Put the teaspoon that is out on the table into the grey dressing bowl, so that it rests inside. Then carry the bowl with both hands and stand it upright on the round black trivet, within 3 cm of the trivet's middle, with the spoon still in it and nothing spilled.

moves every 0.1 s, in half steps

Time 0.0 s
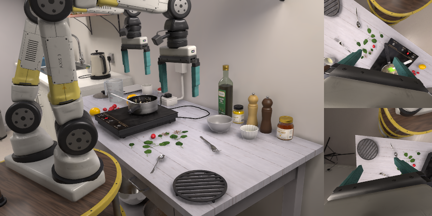C519 R510568479500600500420500560110e429491447 L469566563500600500420500560110e387495530

R498498499500500500460 L496498498
R496502500500506500460
R491510504500516500460
R488518510500528500500
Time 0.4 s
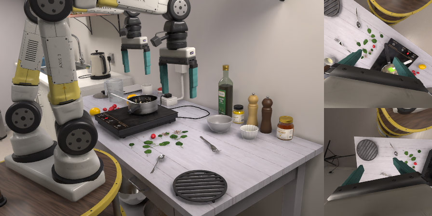C519 R510570480500600500425500567092e428491447 L469566563500600500420500560110e387495530

R486526511500538500460 L497500501
R482536513500550500460
R477542519501560498467
R475548523501564498500
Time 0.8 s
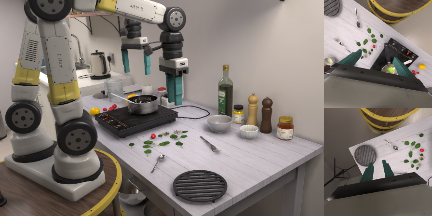C519 R506579484500600500458500591032e428491448 L469566563500600500420500560110e387496530

R474552525500566500500
R474556525500566500500
R472556524500566500500
R472554524500566500500
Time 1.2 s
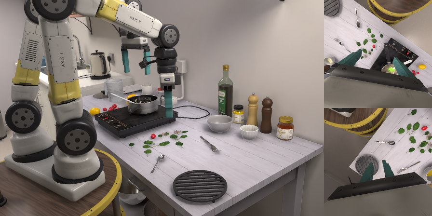C519 R500592489500600500508500600032e428491450 L469566563500600500420500560110e387496530

R474554525501566498500
R474554525503566499500
R472554524503568499500
R472556524500568500500
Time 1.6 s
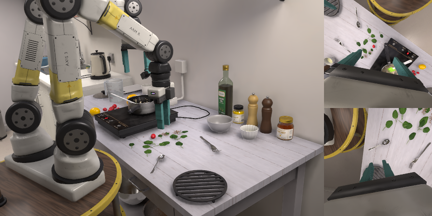C519 R495604495500600500556500583032e432490452 L469566563500600500420500560110e387495530

R474556525500566500500
R474556525501566498500
R475554523501566498500
R477556519500566500500
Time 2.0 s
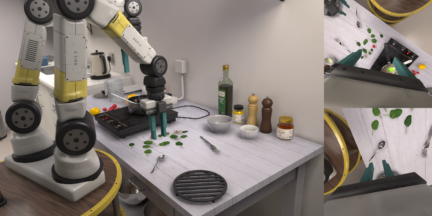C519 R490617500500600499589500546032e439491455 L469566563500600500420500560110e387495530

R479560519502566501500
R484558514503568499500
R488554510501568498500
R493546505500562500500
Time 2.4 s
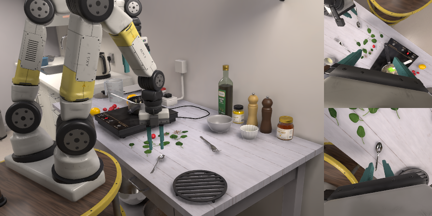C519 R487630503500600500600500497032e450493460 L469566563500600500420500560110e387495530

R495538502500552500500
R496528500501542498500
R497518501501530498500
R498508499500518500500
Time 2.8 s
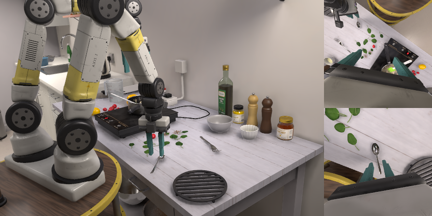C519 R486636504500600500595500470032e457495463 L469566563500600500420500560110e387495530

R498502499
hold
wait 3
R496498498
hold
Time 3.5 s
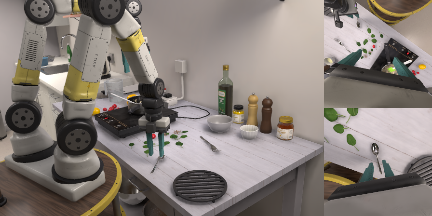C519 R486636504500600500594500467032e458495463 L469566563500600500420500560110e387495530

R496498498
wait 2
R498500499
R498512499
R497528501
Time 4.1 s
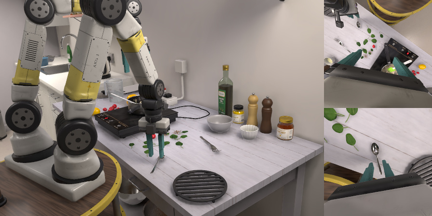C519 R486638503500600500594500467032e459496463 L469566563500600500420500560110e387495530

R497536501
R498536499
R498530499
R498520499
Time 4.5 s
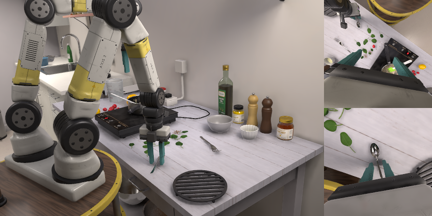C519 R486646504500600500594500467032e465498470 L469566563500600500420500560110e387495530

R498508499
hold
hold
R498498499501500498474
hold
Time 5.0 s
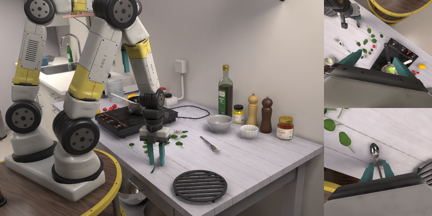C519 R486646504500600500594500467032e465499472 L469566563500600500420500560110e387495530

hold
hold
hold
hold
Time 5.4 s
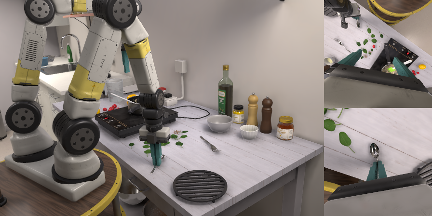C519 R486646504500600500594500467006e465499472 L469566563500600500420500560110e387495530

hold
R497486501e487494500
R497468501e471486490
R496452498e460482473 L496498498
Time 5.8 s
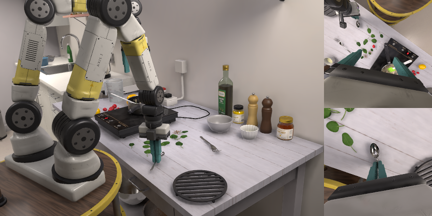C519 R486642504500600500594500467006e461497470 L469566563500600500420500560110e387495530

R496444498
R497452501
R497468501
R498484499499500502500
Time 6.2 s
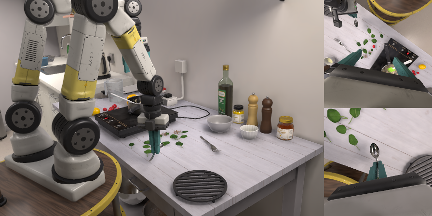C519 R486633504500600500594500467006e453494464 L469566563500600500420500560110e387495530

hold
R498498499
hold
R500498500500498500500 L498500499
R509494509498490499500 L507502504502500496500
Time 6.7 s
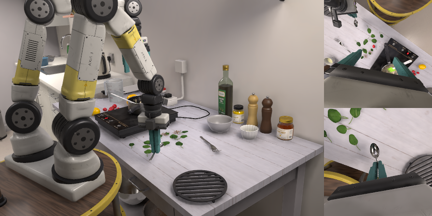C519 R486633504500600500595500468006e453494463 L469566563500600500420500560110e387495530

R521490520496480500500 L517506511504500493500
R536482534493468501500 L531514518505500489500
R550476546490458502500 L542520524506500488500
R561472556488448501500 L553522532506500483500
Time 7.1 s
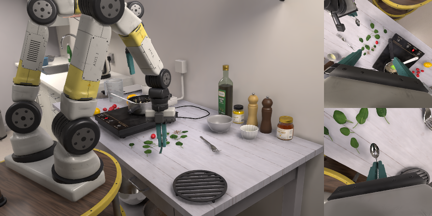C519 R494629511500600494600500491006e458496469 L476569567507600504420503560110e390496531

R567470562487442500500 L562526536509500478500
R571468563486438497500 L566528538512502477500
R573468564487436495500 L568526539512502477460
R572468566488436494500 L568528539509500478460
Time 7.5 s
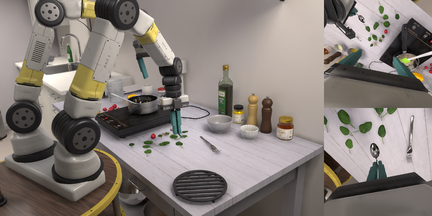C519 R510622525505599485593501537006e467501479 L491575576523597511422512561110e395499534

R573470564487438491500 L568530539509500478460
R573472567489438487500 L567534537511500479500
R575474568490436488500e532528534 L563536535510500480500
R577478569492436489500 L559540535508500484460
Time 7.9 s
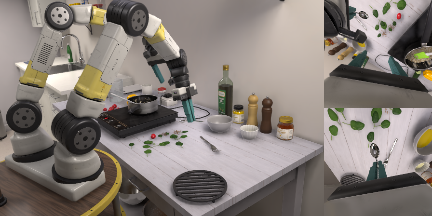C519 R527616541521596482564500576006e473506488 L506583584537591517424519562070e402503538

R578484572493436487500 L557544534507500486462
R574488574495436484500 L555548533505500487500
R574490574498436483500 L552550531504500488500
R576492575499436484500 L549554527504500493500
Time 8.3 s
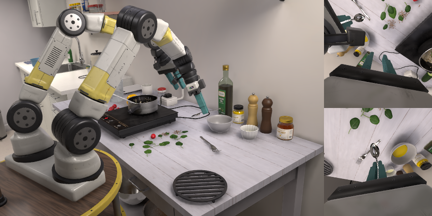C519 R545614557537592492521501598006e479512494 L519594592545587520426523563032e411510543

R575496577501436485500e540536514 L545558526503500495500
R574502579503436486500e546540508 L540560523
R573506576504438484500e546544506 L536558521
R564506569506444485500 L529550517
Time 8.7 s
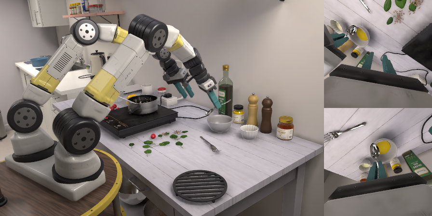C519 R560614572545589509478501598006e488520496 L528606597546586521426524563032e422519547

R553504559505452489500 L522540514
R536502543506464492500 L516526508
R522502527505476494500 L509518505
R509498514504488497500 L501506503
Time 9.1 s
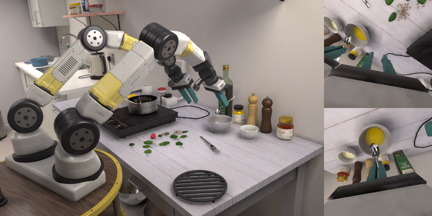C519 R572615584546584528447501585006e495527495 L534615600546586521426524563032e426525550

L497502501
hold
hold
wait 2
L494496499
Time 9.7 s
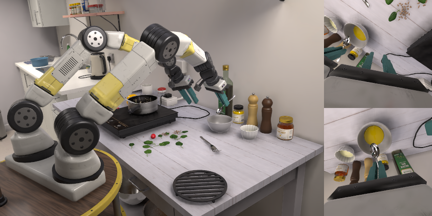C519 R572615585545584530446500584006e496528495 L534615600547586521426524563032e427526550

R496498500
hold
L496498498
hold
hold
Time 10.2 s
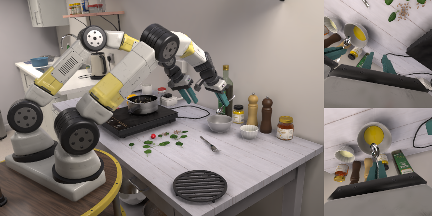C519 R572615585545584530446500584006e496528495 L533615600547586521426524563032e426525550

R496510500
R493526501
R491542500
R488552501
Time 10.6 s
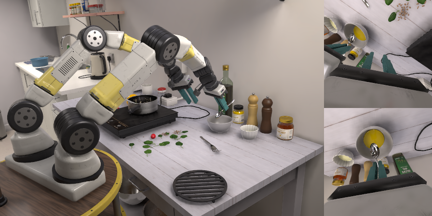C519 R571623585545584530446500584006e496529496 L533615600547586521426524563032e426525550

R489556499
R489554499
R493540501
R494530499e512522508
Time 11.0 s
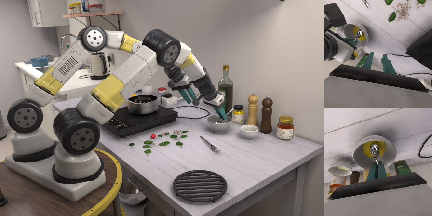C519 R569634585545584530446500584006e497532500 L533615600547586521426524563032e426525550

R496520498e511518505
R498514499500500500510
hold
hold
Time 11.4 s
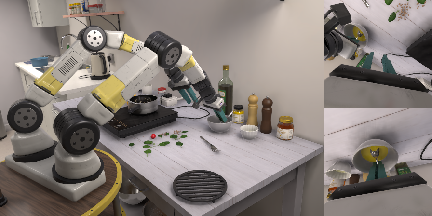C519 R569637585545584530446500584011e498534501 L533615600547586521426524563032e426525550

hold
hold
hold
hold
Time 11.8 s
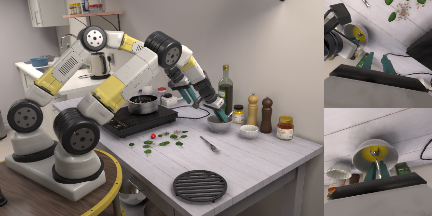C519 R569637585545584530446500584016e498534500 L533615600547586521426524563032e426525550

R490484493 L502502496500502500500
R482468486 L508506493
R478454477499498506500 L515512488499502502500
R478454468497496514516 L523516482497504501500
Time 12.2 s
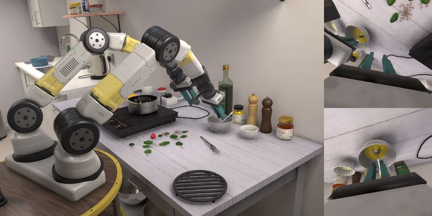C519 R566629581542586529445499583016e496529496 L536617598546586520427524564032e428527550

R494470463497494523500 L530522477497506501500
R509488464497492532500 L532526476496506503500
R517498464497490537500 L535530475496506503500
R517500464497490537500 L533528479497504501500
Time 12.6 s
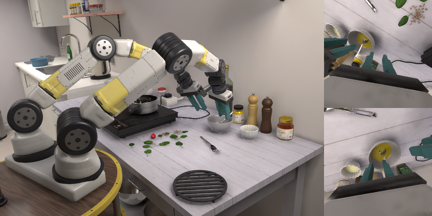C519 R568627575522593529442489581032e505535486 L543623594545588516429524567032e435535550

R513500466496492534500 L527520482499504502500
R510500471498492530500 L520514483499504502500
R507498479498494521500 L514510487
R503498486498498513500 L509508491498502499500
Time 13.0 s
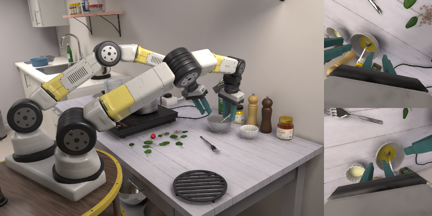C519 R571627568498596528441477577032e512547485 L549627590544589514431524568032e439541549

R499498493499500506500
hold
L496498498500500500500
hold
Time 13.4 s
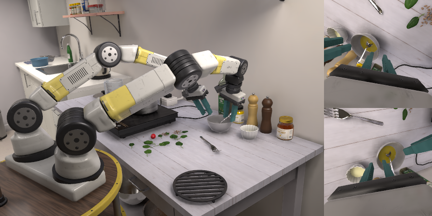C519 R571627567496596527442476577032e513549485 L550628589544589513431524568032e440542550

R498500499 L497500501
R498514504 L504512505
R497526510 L511524505
R496532512 L513530505
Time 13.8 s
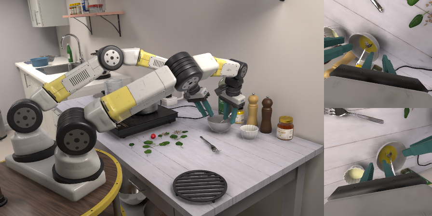C519 R572632569497596527442476577032e513551487 L552632591544589513431524568032e441545550

R495530509 L513526505
R495526506 L512522504
R495520504 L508520502
R496510503 L502512501
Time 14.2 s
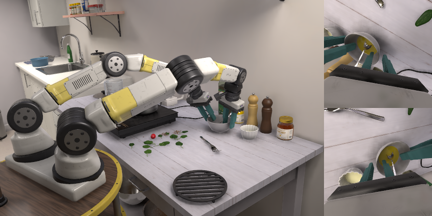C519 R571637570497596527442476578032e514554488 L554637591544589513431524568032e445552551

hold
hold
R496498498500500500468 L496498498500500500468
hold
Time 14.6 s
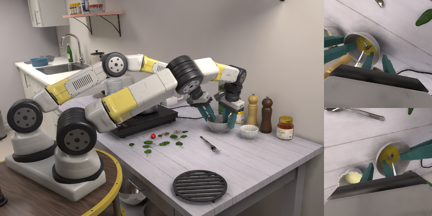C519 R571638571496596527442476577032e514555488 L555637591544589513431524568032e445553551

hold
hold
hold
hold
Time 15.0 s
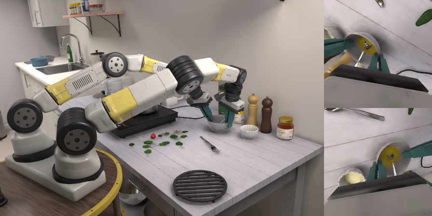C519 R571638571496596527442476578006e514555488 L554637591544589513431524568007e445553551

R497496501 L496496498
R497486501 L496484498
R496472500 L496470498
R496456498e496496503 L496456498
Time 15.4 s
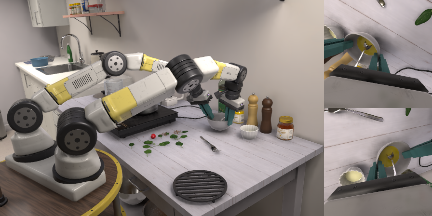C519 R571635571496596528442475578005e514554488 L554635591544589513431524568007e444551550

R496452498 L496452498
R496460498 L496458498
R497472501 L496468500
R497484501
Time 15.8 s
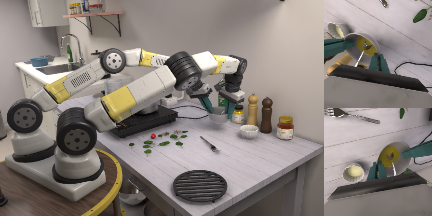C519 R571626571496596528442475577005e513551488 L554626592544589513431524568007e443549550

L496492498
hold
L496496498
R495498497 L497496496
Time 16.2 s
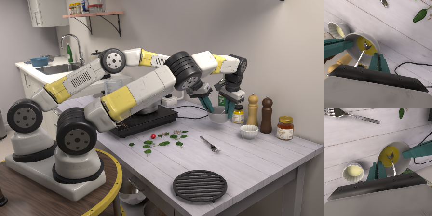C519 R571626571496596528442475577005e513551488 L554626591544589513431524568007e443548550

R493496487 L493494487500502500500
R488492476 L490490477
R483488460499502497500 L484486460500504500500
R477486448 L479484449500504500500
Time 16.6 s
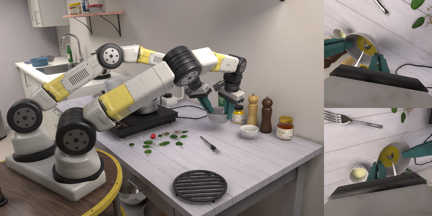C519 R569625564497596528443475578005e512546482 L552624585545589512432524569007e441543548

R474484433498504499500 L476482434500504500500
R469484421500504500500 L472482423500506500500
R465486415498504499500e478452426 L469484416500508500500
R463486409498504499500 L469486412500508500500
